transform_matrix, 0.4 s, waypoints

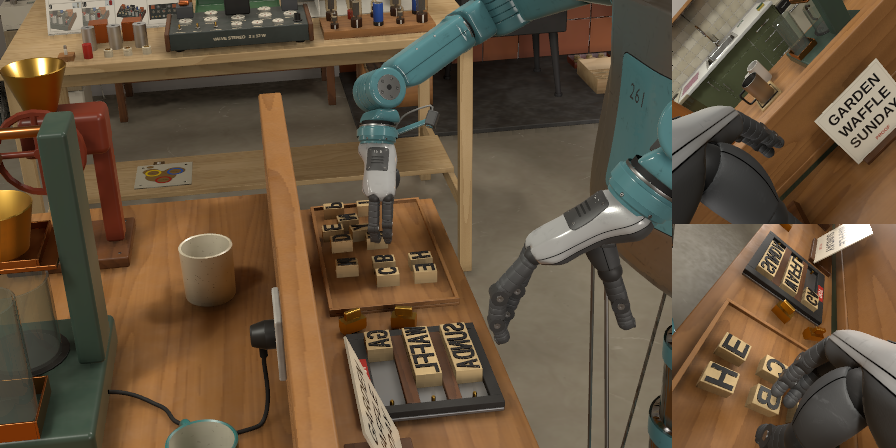R 364 -366 70, -6 -11 -99, 44 89 -12, 29, tips 15 25 124, 21 69 126, 4 68 126. L 415 340 312, 0 0 -100, -97 26 0, 96, tips 15 12 123, 21 -106 124, 4 -106 125. Base. Camera 834 1122 853, -23 -87 -44, -96 28 -5
right matrix: -0.897 0.439 -0.055 0.364 0.442 0.891 -0.106 -0.366 0.003 -0.119 -0.993 0.070; gripper: 0.029; thumb: 0.015 0.025 0.124; index: 0.021 0.069 0.126; middle: 0.004 0.068 0.126
left matrix: -0.258 -0.966 0.003 0.415 -0.966 0.258 0.000 0.340 -0.001 -0.003 -1.000 0.312; gripper: 0.096; thumb: 0.015 0.012 0.123; index: 0.021 -0.106 0.124; middle: 0.004 -0.106 0.125
base: 0.000 0.000 0.000

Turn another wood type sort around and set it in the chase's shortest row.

right matrix: -0.982 0.191 -0.008 0.355 0.191 0.982 -0.008 -0.426 0.006 -0.010 -1.000 0.056; thumb: 0.015 0.024 0.124; middle: 0.004 0.068 0.125
left matrix: -0.258 -0.966 0.003 0.415 -0.966 0.258 0.001 0.340 -0.002 -0.003 -1.000 0.312
